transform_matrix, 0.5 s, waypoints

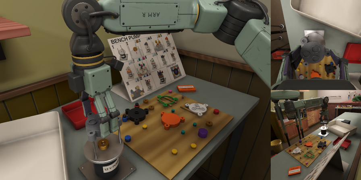R 583 308 954, 0 -1 -100, 93 37 0, 87. Base. Camera 200 349 1237, 83 -31 -47, -36 -93 -2
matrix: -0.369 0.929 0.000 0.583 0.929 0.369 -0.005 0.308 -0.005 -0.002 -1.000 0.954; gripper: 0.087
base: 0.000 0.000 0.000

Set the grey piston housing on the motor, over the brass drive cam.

matrix: -0.370 0.929 0.000 0.582 0.929 0.370 -0.005 0.308 -0.004 -0.002 -1.000 0.898; gripper: 0.077
